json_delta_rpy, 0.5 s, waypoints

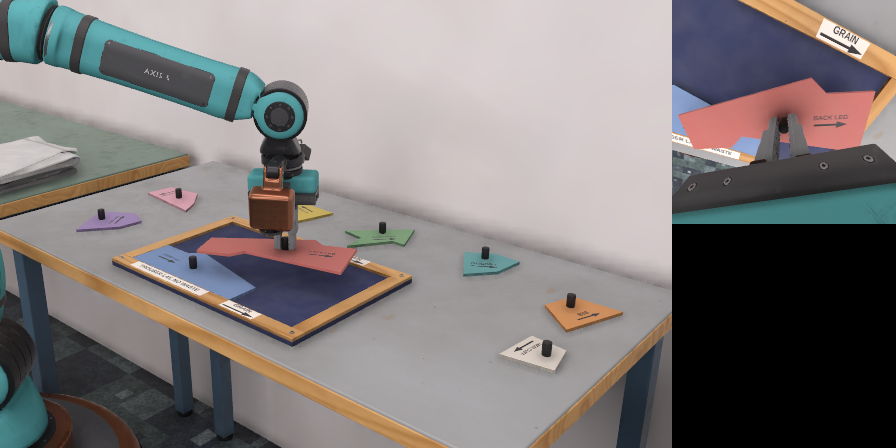R 329 -471 76, 0 0 -100, 40 -92 0, 13. Camera -720 -1169 586, 81 46 -36, 50 -87 0

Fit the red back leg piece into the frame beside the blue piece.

{"arm": {"position": {"x": 21.0, "y": 106.1, "z": -22.6}, "rotation": {"roll": 0.4, "pitch": 0.0, "yaw": -23.0}, "grip": 0.00}}
